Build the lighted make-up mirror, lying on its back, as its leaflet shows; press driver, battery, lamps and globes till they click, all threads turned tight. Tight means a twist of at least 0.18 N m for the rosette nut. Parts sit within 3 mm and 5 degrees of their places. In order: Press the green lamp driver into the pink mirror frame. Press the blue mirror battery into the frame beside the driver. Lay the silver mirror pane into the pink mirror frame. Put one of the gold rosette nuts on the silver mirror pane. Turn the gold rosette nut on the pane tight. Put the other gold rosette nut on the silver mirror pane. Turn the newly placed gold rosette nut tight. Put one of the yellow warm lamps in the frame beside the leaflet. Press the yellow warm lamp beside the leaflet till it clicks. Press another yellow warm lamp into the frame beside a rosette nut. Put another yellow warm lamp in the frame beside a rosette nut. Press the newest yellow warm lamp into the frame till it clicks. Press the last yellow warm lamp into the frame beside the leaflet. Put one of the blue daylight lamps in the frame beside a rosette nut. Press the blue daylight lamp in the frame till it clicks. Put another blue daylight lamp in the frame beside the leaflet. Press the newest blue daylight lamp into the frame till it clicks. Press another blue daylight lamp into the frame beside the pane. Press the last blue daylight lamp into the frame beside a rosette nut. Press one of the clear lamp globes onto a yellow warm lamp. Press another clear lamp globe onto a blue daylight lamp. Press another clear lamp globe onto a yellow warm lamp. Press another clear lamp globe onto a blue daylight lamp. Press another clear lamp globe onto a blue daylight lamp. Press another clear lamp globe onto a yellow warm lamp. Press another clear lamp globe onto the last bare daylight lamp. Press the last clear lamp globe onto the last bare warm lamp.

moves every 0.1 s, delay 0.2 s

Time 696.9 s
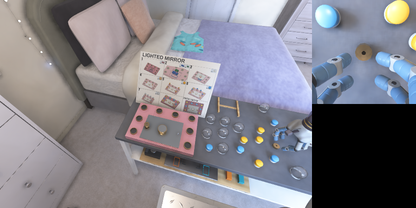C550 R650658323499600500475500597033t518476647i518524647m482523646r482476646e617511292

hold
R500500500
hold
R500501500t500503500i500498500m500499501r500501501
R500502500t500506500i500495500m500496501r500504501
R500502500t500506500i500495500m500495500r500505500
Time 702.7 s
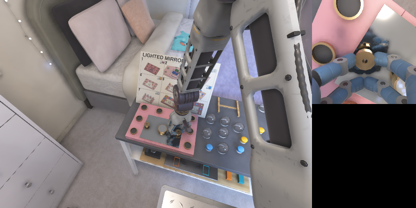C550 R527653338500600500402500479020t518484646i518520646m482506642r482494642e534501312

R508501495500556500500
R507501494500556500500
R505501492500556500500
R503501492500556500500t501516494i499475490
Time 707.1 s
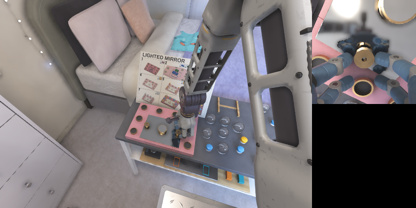C550 R532653335500600500459500591030t518477646i518523646m482523646r482477646e537500311

R493500505500441500500
R491500503500441500500
R491500502500441500500
R491500500500441500500
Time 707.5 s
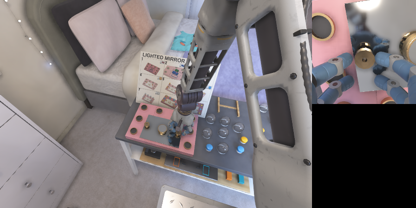C550 R529653338500600500403500526030t518477646i518523646m482523646r482477646e536500312

R491500498500441500500
R491500495500441500500
R493500494500441500500
R495500493500441500500
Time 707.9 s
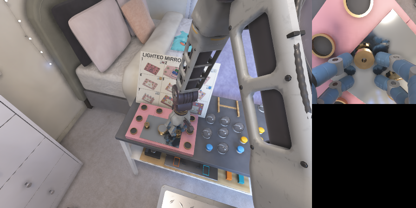C550 R525653337500600500419500442030t518477646i518523646m482523646r482477646e533501311

R497500492500441500500
R498500491500445500500
R499500494500466500500
R500500498500488500500
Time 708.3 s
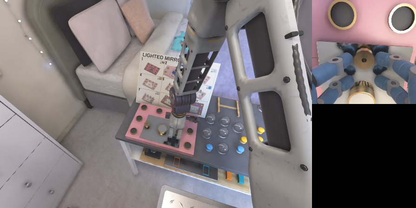C550 R523653334500600500492500400030t518477646i518523646m482523646r482477646e531500310

hold
hold
R500500501500504500500t500501500i500499500m500499500r500501500
R500500502500507500500t500504500i500495500m500496500r500504500
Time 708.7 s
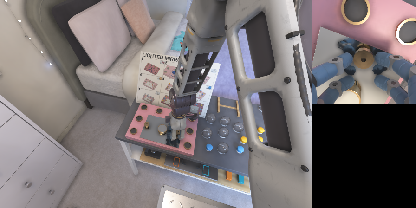C550 R523653333500600500512500401030t518477646i518523646m482523646r482477646e531500310

R500500502500508500500
R500500501500508500500t500504500i500496500m500496500r500504500
R500500501500508500500t500499500i500501500m500496500r500504500
R500500501500509500500m500496501r500504501
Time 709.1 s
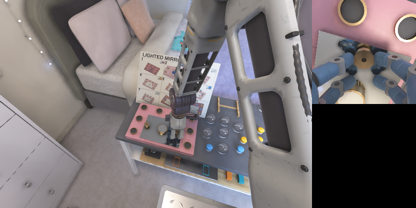C550 R523653334500600500503500400025t518480647i518521647m482519646r482481646e531500310

R501500503500516500500m500496500r500504500
R501500504500525500500t500507498i500490497m500494497r500506497
R502500506500539500500t500514495i500481493m500486493r500514493
R504500507500551500500t500517493i500475490m500481490r500520490
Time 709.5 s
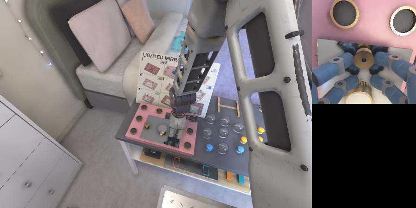C550 R523653335500600500482500402027t518479647i518522647m482515647r482485647e531500310

R506500507500556500500t500516494m500485493r500515493
R507500505500557500500
R508500504500557500500
R509500502500557500500
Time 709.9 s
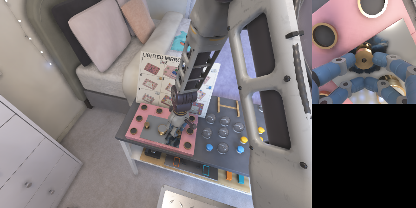C550 R525653337500600500420500440020t518483646i518519646m482506642r482495642e532501311

R509500500500557500500
R509500498500558500500
R509500497500558500500
R508500495500557500500
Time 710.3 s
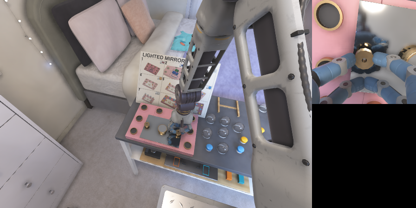C550 R528653338500600500400500510020t518483646i518519646m482506642r482495642e535501312

R506500493500557500500
R505500492500557500500
R503500491500558500500
R501500491500558500500
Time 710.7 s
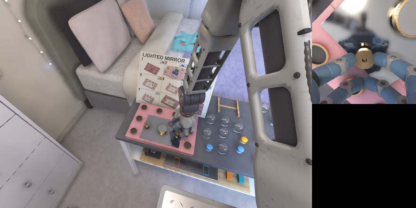C550 R532653336500600500451500587020t518483646i518519646m482506642r482495642e537500312

R499500491500557500500
R498500491500557500500
R496500492500557500500
R494500493500558500500
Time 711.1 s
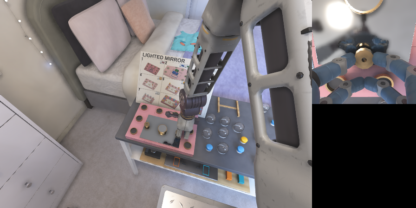C550 R532653332500600500534500594020t518483646i518519646m482506642r482495642e537499311

R493500494500558500500
R492500496500558500500
R491500498500557501500
R491500500500557501500
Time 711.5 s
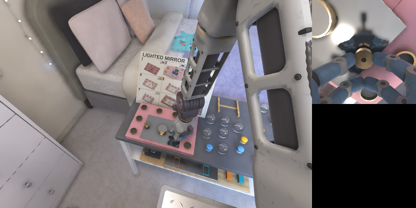C550 R529653329500600500593499536020t518482646i518518646m482506642r482495642e535499310

R491500502500558500500
R492500504500558500500
R493500505500557500500
R495500506500553500500
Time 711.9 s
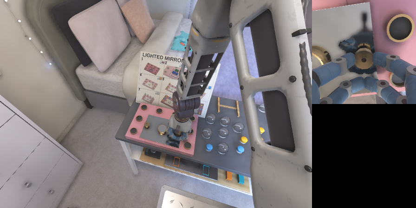C550 R525653330500600500588500453020t518482646i518518646m482506642r482495642e532499309

R497500504500534500500
R499500502500513500500
hold
hold
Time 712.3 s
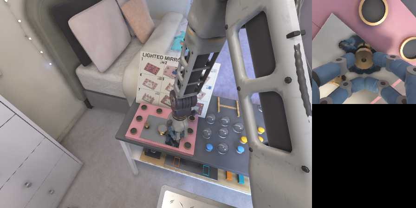C550 R523653332500600500544500410020t518482646i518518646m482506642r482495642e531500310

R500500499500496500500t500512496i500483494m500492497r500508497
R500500499500492500500t500504499i500494498m500497499r500503499
R501500498500485500500t500499500i500501500m500501500r500500499
R502500497500476500500r500499500
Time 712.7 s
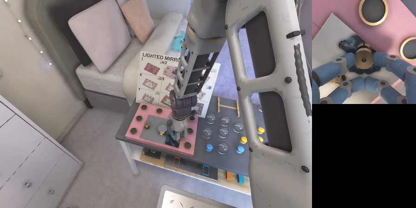C550 R524653332500600500547500412021t518482646i518519646m482506642r482494642e531500310

R504500495500462500500t500499500
R506500494500449500500i500500499m500501500r500499500
R508500495500443500500t500498500i500502500m500503500r500497500
R509500497500441500500t500497499i500503500m500503500r500497500
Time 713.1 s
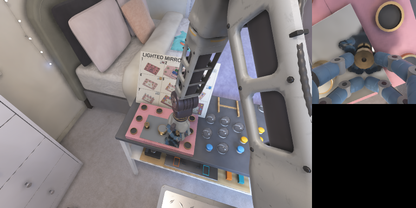C550 R525653330500600500581500441026t518480647i518521647m482507642r482493642e531499309

R509500499500441500500i500502500
R509500501500441499500t500499500m500508502r500492502
R509500503500441499500i500499500m500510503r500490503
R508500505500441500500m500510503r500490503
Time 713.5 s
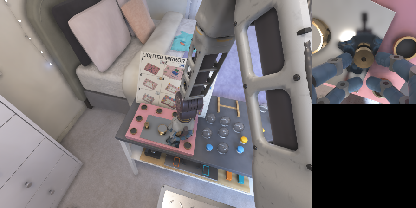C550 R529653329500600500597500524031t518477646i518523646m482510642r482490643e534499310

R506500507499441500500r500493502
R505500508500441500500m500504501
R503500509500441500500
R501500509500441500500i500501500m500502501r500498501
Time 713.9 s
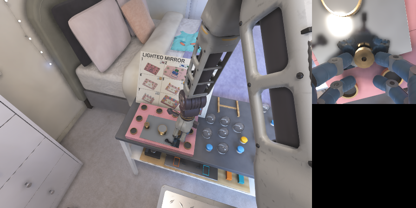C550 R531653331500600500553500585029t518477646i518522646m482520645r482480646e536499310

R499500509500441500500
R498500508500442500500
R495500508500441500500
R493500507500441500500
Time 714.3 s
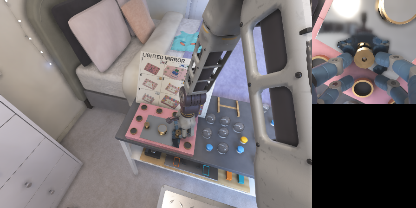C550 R532653335500600500458500591030t518477647i518523646m482523647r482477647e537500311

R492500505500441500500
R492500503500441500500
R491500502500441500500
R491500500500441500500
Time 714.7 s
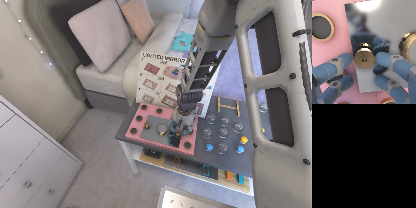C550 R529653338500600500407500536030t518477647i518523646m482523647r482477647e536501312

R491500498500442500500
R492500496500442500500
R493500494500441500500
R495500492500441500500
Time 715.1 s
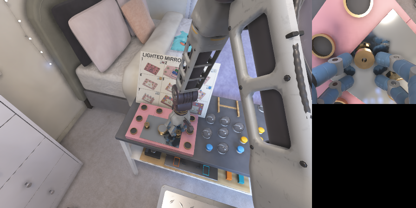C550 R525653338500600500418500443030t518477647i518523646m482523647r482477647e533501311

R496500491500441500500
R498500492500445500500
R499500495500466500500
R500500498500488500500
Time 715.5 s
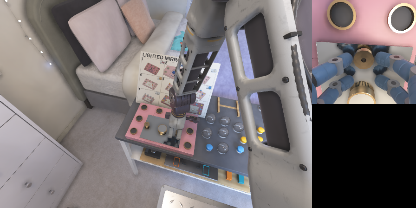C550 R523653334500600500492500400030t518477647i518523646m482523647r482477647e531500310

hold
hold
R500500501500504500500t500502500i500499500m500498500r500502500
R500500501500507500500t500505500i500495500m500495500r500505500
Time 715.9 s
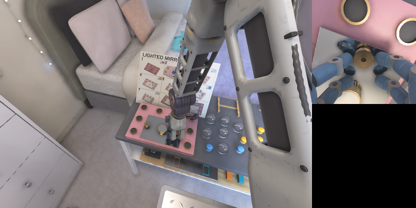C550 R523653333500600500512500401030t518477647i518523646m482523647r482477647e530500310

R500500501500508500500i500492500r500505500
R500500502500508500500t501500500i500496500m500495500r500505500
R500500502500508500500t500499500i500501500m500495500r500505500
R500500502500509500500t500501500i500499500m500498500r500502500
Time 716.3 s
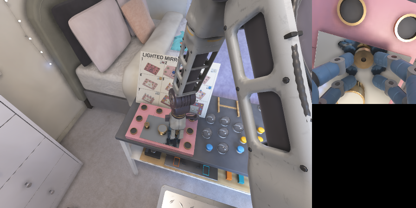C550 R523653334500600500502500400024t518480647i518520647m482519647r482481647e530500310

R501500503500516500500t500508498i500489497m500492497r500508497
R501500504500525500500t500514495i500480493m500485493r500516493
R502500505500538500500t500517493i500475489m500480490r500521490
R504500507500550500500t500513495i500479492m500489495r500511495
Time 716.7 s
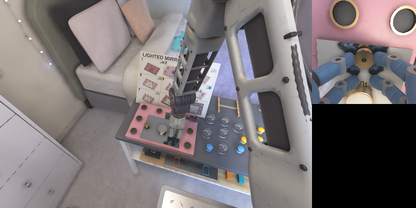C550 R523653335500600500482500402022t519482647i518520647m482513645r482487645e531500310

R506500507500556500500t500511496i500482493m500495498r500505498
R507500505501557500500t500512495i500480492m500493497r500507497
R508500504501557500500t500514494i500477490m500491495r500509495
R509500502500557500500t500515494m500490495r500510495
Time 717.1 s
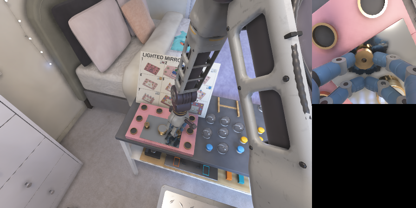C550 R525653337500600499427500432021t518482646i518519647m482506642r482494642e532501311

R509500500500557500500i500476490
R509500499500557500500
R509500497500557500500
R508500495500557500500
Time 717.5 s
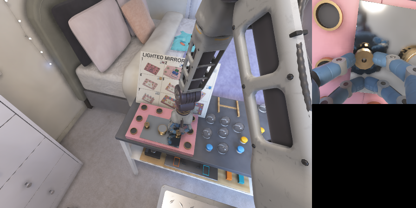C550 R529653338500600500402500520020t518482646i518519646m482506642r482495642e535501312

R507500493500557500500
R505500492500557500500
R503500491500557500500
R502500491500557500500
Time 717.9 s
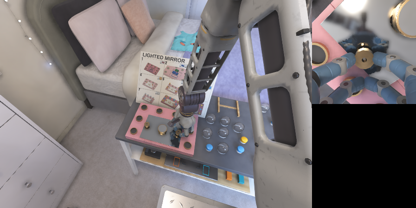C550 R532653336500600500451500587020t518483646i518519646m482506642r482495642e537500312

R500500491500557500500
R497500491500557500500
R496500492500557500500
R494500493500557500500
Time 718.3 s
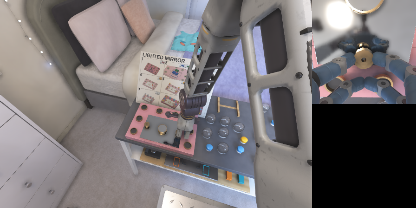C550 R532653332500600500533500594020t519482646i518518646m482506642r482495642e537499311

R493500494500557500500
R492500496500557500500
R491500497500557500500
R491500499500557500500
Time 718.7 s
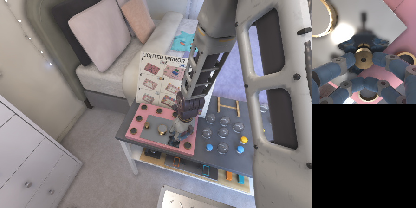C550 R529654330500600500593500538020t518482646i518518646m482506642r482495642e535499310

R491500502500557500500
R492500503500557501500
R493500505500557501500
R494500506500553500500
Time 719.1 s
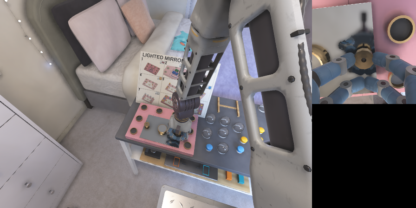C550 R526654330500600500594500465020t518482646i518518646m482506642r482495642e532499310

R497500504500534500500t500514494i500479491m500492496r500508496
Rt500515494i500477490m500490496r500510495
R500500500500502500500
Rt500514494i500479491m500492496r500508496
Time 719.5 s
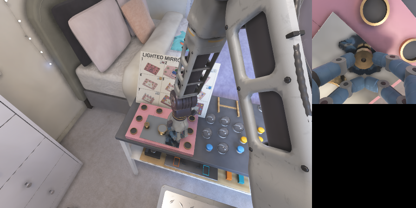C550 R524654332500600500547500412020t518482646i518518646m482506642r482495642e531500310

Rt500509497i499486495m500499500r500501500
R500500500500499500500t500505499i500492498m500501501r500498501
R500500500500496500500t500502499i500497499r500499500
R500500499500493500500t500500499i500499500m500499499r500501499
